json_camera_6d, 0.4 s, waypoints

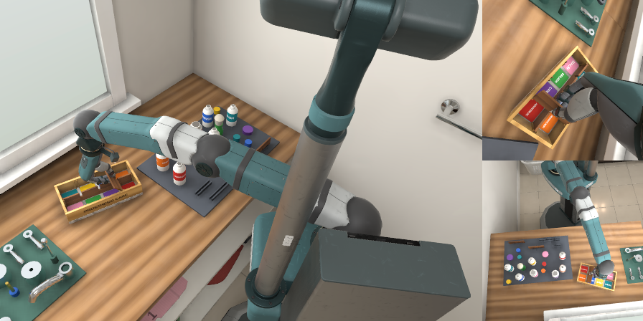R -405 49 1159, 32 29 90, -78 62 7, 2, tips 15 37 125, 24 54 126, 7 55 126. Base. Camera 1013, 11 -66 -75
{"arm": {"position": [-0.405, 0.049, 1.159], "rotation": [0.536, 0.728, -0.426, -0.782, 0.619, 0.073], "gripper": 0.002, "thumb": [0.015, 0.037, 0.125], "index": [0.024, 0.054, 0.126], "middle": [0.007, 0.055, 0.126]}, "base": [0.000, 0.000, 0.000]}

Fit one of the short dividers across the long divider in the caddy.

{"arm": {"position": [-0.400, 0.046, 1.160], "rotation": [0.529, 0.731, -0.430, -0.786, 0.614, 0.077], "gripper": 0.002, "thumb": [0.015, 0.036, 0.125], "index": [0.024, 0.055, 0.126], "middle": [0.007, 0.056, 0.126]}, "base": [0.000, 0.000, 0.000]}
